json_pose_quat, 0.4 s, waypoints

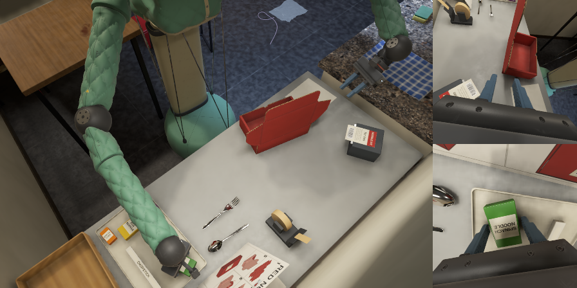R 951 -562 23, 0 0 -100, 53 -85 0, 68. L 805 279 236, -13 -70 -71, -99 16 2, 35. Base. Camera 1205 -505 1151, -45 23 -86, 54 84 -5
{"right": {"position": [0.951, -0.562, 0.023], "rotation": [0.002, 0.962, 0.273, -0.003], "gripper": 0.068}, "left": {"position": [0.805, 0.279, 0.236], "rotation": [0.297, 0.602, -0.701, 0.241], "gripper": 0.035}, "base": [0.000, 0.000, 0.000]}

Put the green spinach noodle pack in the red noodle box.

{"right": {"position": [0.952, -0.562, 0.022], "rotation": [0.002, 0.962, 0.273, -0.002], "gripper": 0.050}}
